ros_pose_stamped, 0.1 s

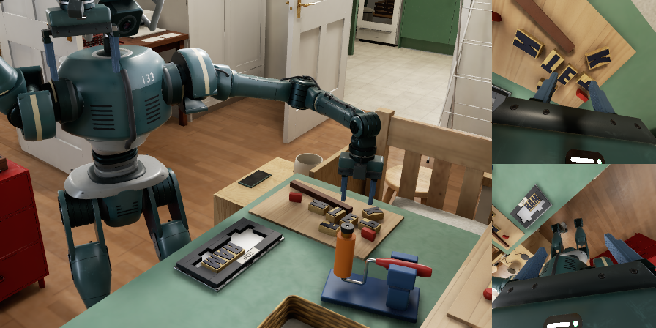R 317 -126 1328, 0 0 -100, 0 -100 0, 110. L 433 515 926, 1 0 -100, 69 73 1, 60. Base. Camera 1369 -326 1627, -79 42 -44, 47 88 1
right_pose: {position: {x: 0.3174, y: -0.1258, z: 1.3283}, orientation: {x: -1.000, y: 0.000, z: 0.000, w: 0.001}}
right_gripper: {position: 0.1100}
left_pose: {position: {x: 0.4331, y: 0.5146, z: 0.9264}, orientation: {x: 0.369, y: 0.929, z: 0.001, w: 0.005}}
left_gripper: {position: 0.0598}
base: {forward: 0.0000, left: 0.0000, turn_left: 0.000}

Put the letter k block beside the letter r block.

right_pose: {position: {x: 0.3176, y: -0.1258, z: 1.3283}, orientation: {x: -1.000, y: 0.000, z: 0.000, w: 0.000}}
left_pose: {position: {x: 0.4351, y: 0.5489, z: 0.9226}, orientation: {x: 0.205, y: 0.979, z: 0.002, w: 0.005}}
base: {forward: -0.0002, left: -0.0002, turn_left: 0.000}
